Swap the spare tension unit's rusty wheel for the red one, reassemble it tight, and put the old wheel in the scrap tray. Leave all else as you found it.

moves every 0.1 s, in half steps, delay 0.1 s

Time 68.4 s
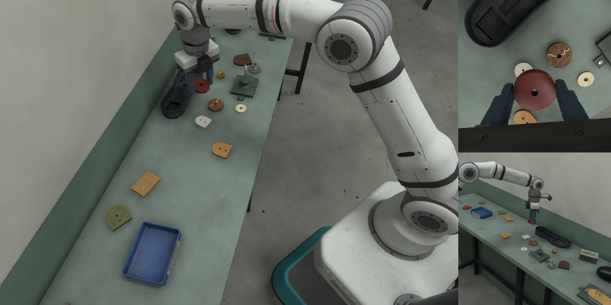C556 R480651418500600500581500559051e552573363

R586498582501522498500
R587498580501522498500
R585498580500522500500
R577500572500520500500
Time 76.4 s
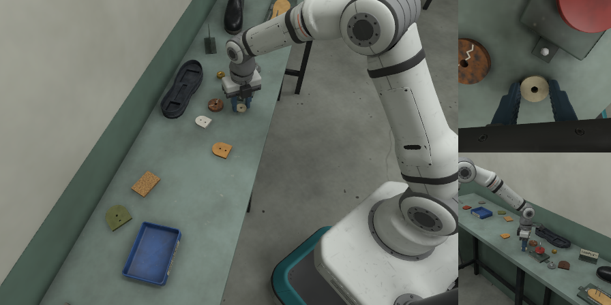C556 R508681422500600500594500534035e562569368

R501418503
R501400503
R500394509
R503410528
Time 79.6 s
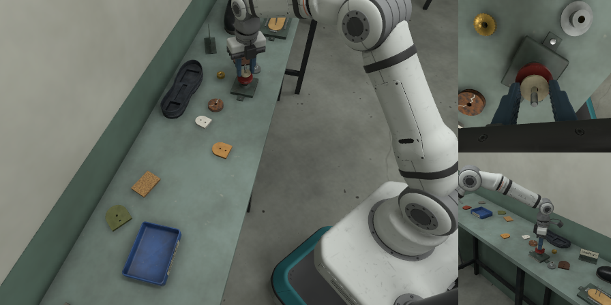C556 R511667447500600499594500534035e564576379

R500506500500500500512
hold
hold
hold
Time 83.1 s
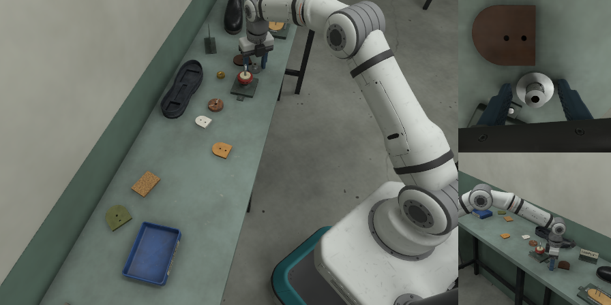C556 R521681470500600500594500534057e565593395

hold
R500498500500500500484
hold
hold
hold
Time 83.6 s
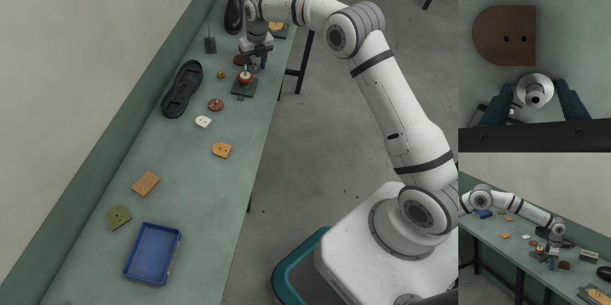C556 R521681471500600500594500534050e565593395

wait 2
R500498500
R500488500
R500470500
R502440501
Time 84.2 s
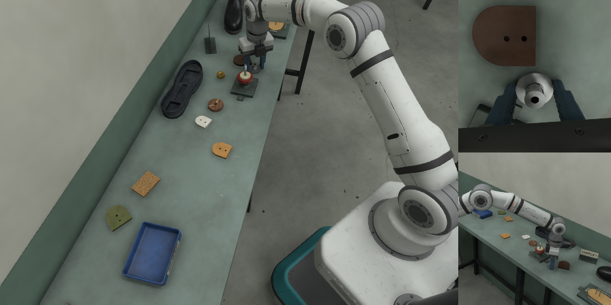C556 R521681471500600500594500534045e565593395

R501416498
R499398497
R497394492
R489410475
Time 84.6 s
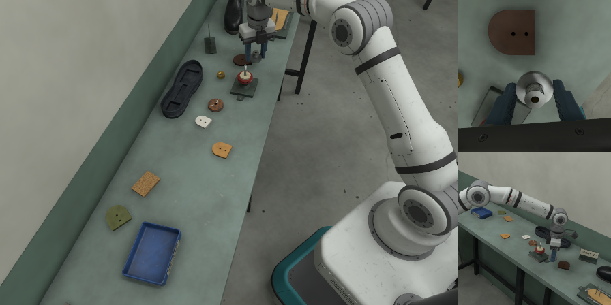C556 R521666470500600500594500534045e567588392

R481432454
R469460427
R464480409
R466498415
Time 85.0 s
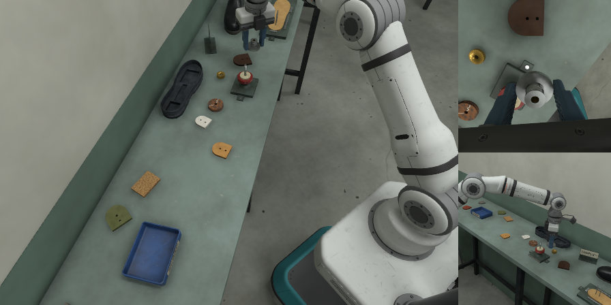C556 R518652464500600500594500534045e567580385

R474508431
R483520460
R492524479
R496516494
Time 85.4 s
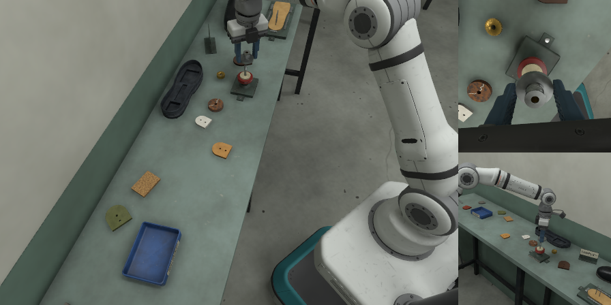C556 R512653448501600500594500534045e566573377

R501506498
hold
hold
hold
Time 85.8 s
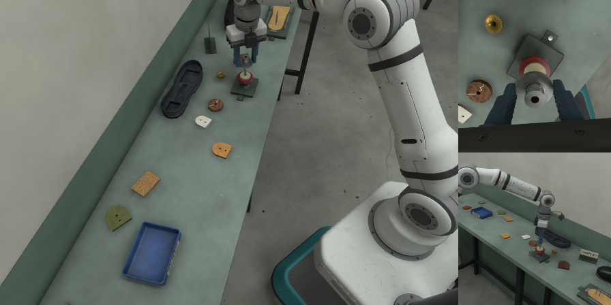C556 R511655447500600500594500534045e566573377

R500500500
R500504500
R500508500
R500508500
R500508500
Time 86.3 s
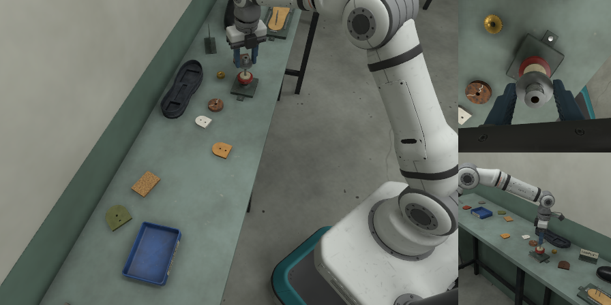C556 R511657447500600499594500534045e566573377

R500508500
R500510500
R503508499
R503506499
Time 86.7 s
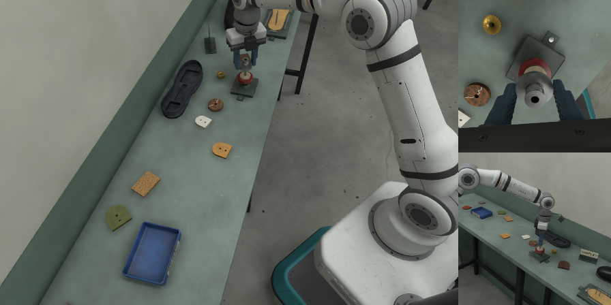C556 R511659447500600500594500534045e565574377

hold
R500500500
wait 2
R500508500
R500518500
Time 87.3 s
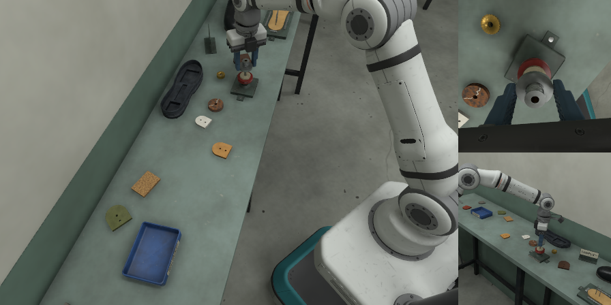C556 R511659447500600500594500534045e565574377

R500528500
R500530500
R501526498
R501520498
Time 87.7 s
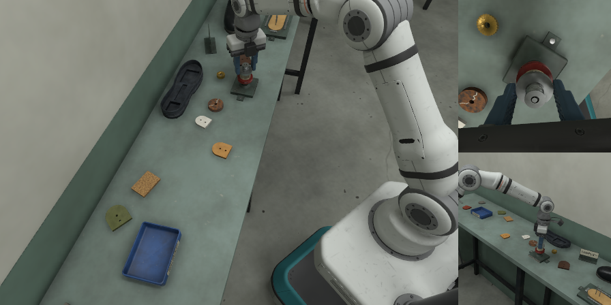C556 R511664447500600499594500534045e564575378

R501510498
R500506500502500501512
hold
hold
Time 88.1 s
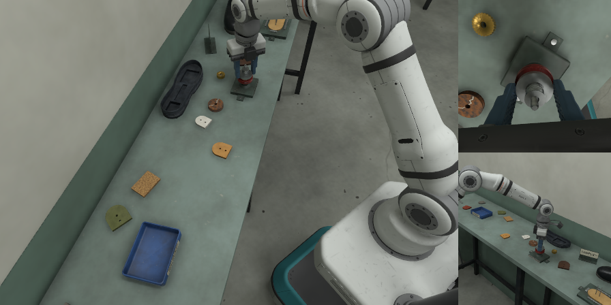C556 R511667447500600500594500534047e564576379

hold
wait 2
R500484500
R500468500
R498442499500498500500
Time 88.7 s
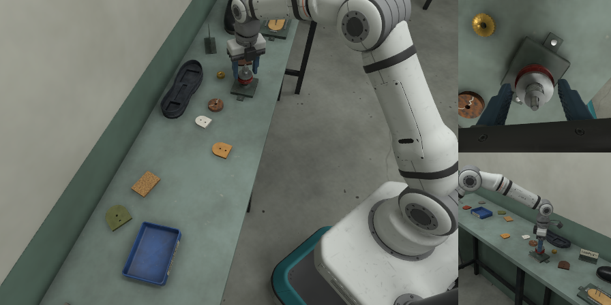C556 R511667447500600500594500534057e564575378

R497430503500498500486
R485438509500492500500
R475462517498486499500
R457486527498476499500
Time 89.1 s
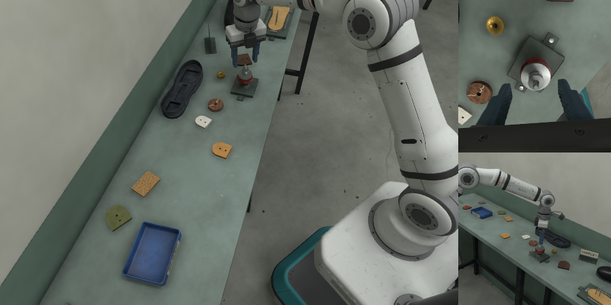C556 R510654448500600500593500536054e565573377

R444498536500468500500
R436502541500462500500
R433506542500462500500
R442528536500464500500
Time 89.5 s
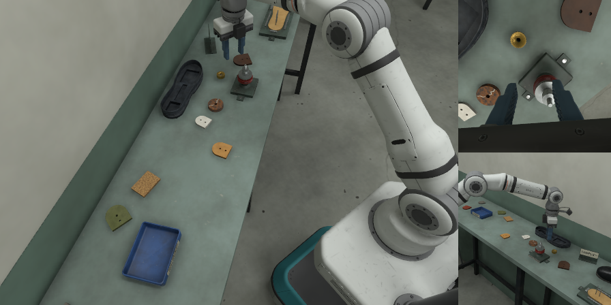C556 R502652453500600500586500551043e558584383

R455552526500468500500
R475574517500476500500
R487584510499484502500
R497572503501490503500
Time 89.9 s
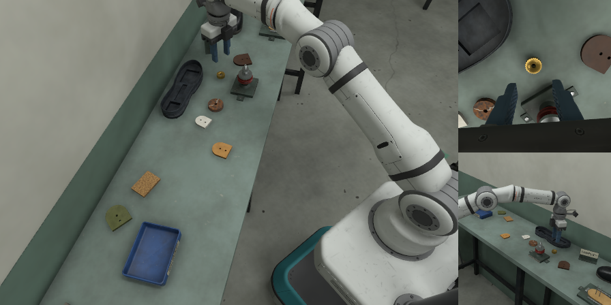C556 R491661460501600500570500571043e550601390

R500548500502494501500
R501520498
hold
R500500500
